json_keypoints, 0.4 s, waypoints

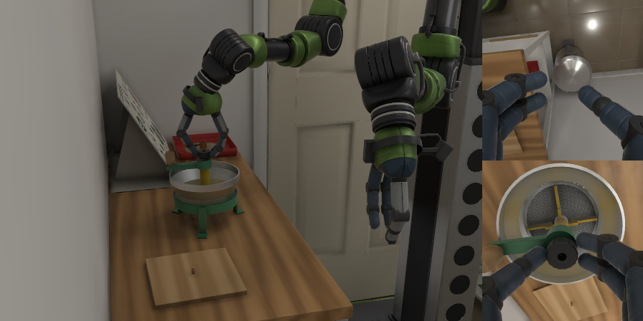R 584 104 178, -2 0 -100, -96 26 2, 28, tips 0 -24 145, 12 21 146, -12 22 147. L 382 611 209, 0 0 -100, 17 99 0, 30, tips 0 24 146, 12 -23 147, -12 -23 147. Base. Camera 737 1267 569, -19 -92 -34, -98 20 -1
{"right": {"points": [585.9, 104.1, 297.6, 607.1, 97.6, 177.3, 560.6, 110.3, 178.0], "thumb": [0.0, -23.6, 144.9], "index": [11.5, 21.2, 146.3], "middle": [-11.5, 22.2, 146.6]}, "left": {"points": [382.2, 610.8, 329.0, 386.4, 635.0, 208.9, 378.0, 586.1, 209.0], "thumb": [0.0, 23.8, 145.7], "index": [11.5, -23.1, 146.5], "middle": [-11.5, -22.7, 146.7]}, "base": [0.0, 0.0, 0.000]}

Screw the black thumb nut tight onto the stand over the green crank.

{"right": {"points": [585.4, 103.6, 298.1, 598.0, 105.7, 178.0, 571.2, 101.7, 178.2], "thumb": [0.0, -11.7, 140.6], "index": [11.5, 12.1, 143.2], "middle": [-11.5, 12.1, 143.6]}, "left": {"points": [382.8, 611.1, 328.7, 386.9, 635.4, 208.7, 378.5, 586.3, 208.8], "index": [11.5, -23.3, 146.5], "middle": [-11.5, -23.7, 146.6]}, "base": [0.3, -0.7, 0.000]}
